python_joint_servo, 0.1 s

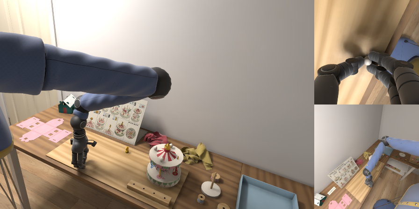R joints 77 13 -123 110 -61 -24 -28, 489 28 793, 0 -1 -100, -84 -55 0, 5, tips 0 -16 177, 15 13 178, -15 11 179. Torso joints 896. Base. Camera 16 -803 1645, 71 54 -45, 65 -76 10
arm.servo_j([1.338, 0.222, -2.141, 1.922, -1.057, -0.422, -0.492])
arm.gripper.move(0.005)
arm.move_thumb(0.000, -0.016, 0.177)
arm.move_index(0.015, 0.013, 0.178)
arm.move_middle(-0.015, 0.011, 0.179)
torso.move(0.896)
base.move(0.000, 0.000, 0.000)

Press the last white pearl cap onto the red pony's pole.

arm.gripper.move(0.000)
arm.move_thumb(0.000, -0.010, 0.175)
arm.move_index(0.015, 0.008, 0.177)
arm.move_middle(-0.015, 0.008, 0.177)
